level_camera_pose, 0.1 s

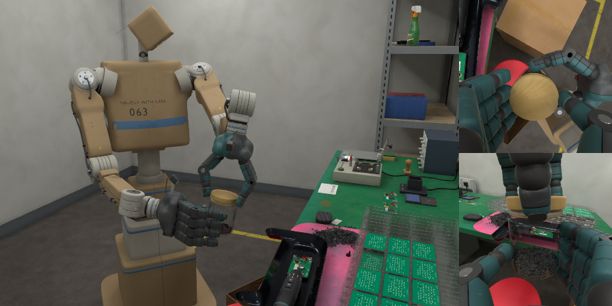R -42 506 1070, 97 16 -16, -15 -9 -98, 77, tips 0 -52 180, 43 50 184, 14 50 184, -14 50 184, -43 50 184. L -14 416 1078, -19 97 -18, -98 -17 14, 75, tips 0 50 180, 43 -51 184, 14 -51 184, -14 -51 184, -43 -51 184. Camera 623, 0 26 96, 100 0 0
R489626518597516484485491402077t500500500i500500500m500500500r500500500l500500500 L497604520481597482402483514075t500500500i500500500m500500500r500500500l500500500

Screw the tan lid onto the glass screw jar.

R489626518597516484485491402062t500531493i500484498m500484498r500484498l500484498 L496605519481597482402483514060t500469493i500516498m500517498r500516498l500516498
